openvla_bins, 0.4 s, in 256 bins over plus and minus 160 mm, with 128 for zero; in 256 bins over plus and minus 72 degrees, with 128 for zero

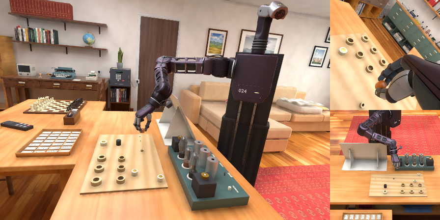R -102 89 820, -10 96 27, -87 5 -48, 11, tips 13 26 104, 20 50 105, 5 50 105, -9 36 47, -18 35 43. Base. Camera 1259, 8 -96 -28

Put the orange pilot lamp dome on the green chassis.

187 134 85 129 119 125 0 128 128 128 128 128 128 128 128 128 128 128 128 128 128 128 128 128 128
